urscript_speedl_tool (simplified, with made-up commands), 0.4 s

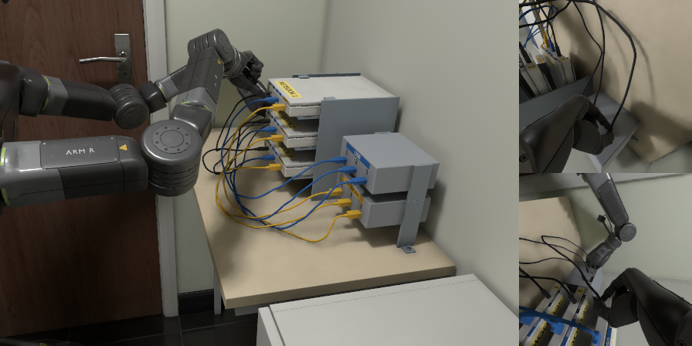R 18 347 1104, 73 65 22, -23 -8 97, 0, tips 15 36 124, 16 57 125, 6 44 72, -10 40 63, -21 40 57. L 58 484 1354, 69 54 48, -27 -42 86, 0, tips 15 -35 124, 16 -55 125, 7 -44 71, -10 -41 63, -21 -40 57. Base. Camera 576, 2 46 89, 100 -4 0

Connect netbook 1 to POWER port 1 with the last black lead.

right: speedl(in_tool([-0.004, 0.003, -0.002, 0.00, 0.00, 0.00]), a=5)
right: rq_move(255)
right: set_thumb([0.000, 0.000, 0.000])
right: set_index([0.000, 0.000, 0.000])
right: set_middle([0.000, 0.001, -0.011])
right: set_ring([0.000, 0.000, -0.011])
right: set_little([0.001, 0.003, -0.007])
left: speedl(in_tool([-0.004, 0.001, -0.002, 0.00, 0.00, 0.00]), a=5)
left: rq_move(255)
left: set_thumb([0.000, 0.000, 0.000])
left: set_index([0.001, 0.003, 0.001])
left: set_middle([0.000, 0.000, -0.010])
left: set_ring([0.000, 0.000, -0.008])
left: set_little([0.000, 0.000, -0.003])
set_base([0.000, 0.000, 0.000])
